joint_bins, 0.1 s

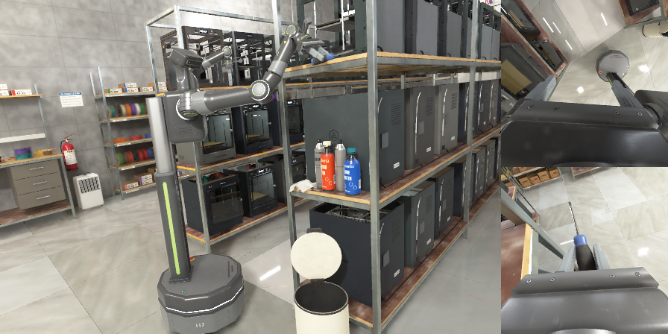R joints 85 33 61 -21 -108 -143, 694 -470 1402, 42 -68 -60, -88 -47 -8, 34. L joints 20 133 89 134 -110 4, 320 486 1398, 0 0 -100, 0 -100 0, 110. Torso joints 757. Camera 273 -1780 1250, 6 98 -20, 99 -8 -10

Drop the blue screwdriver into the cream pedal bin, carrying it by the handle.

120 134 132 129 127 134 0 128 128 128 128 128 128 255 128
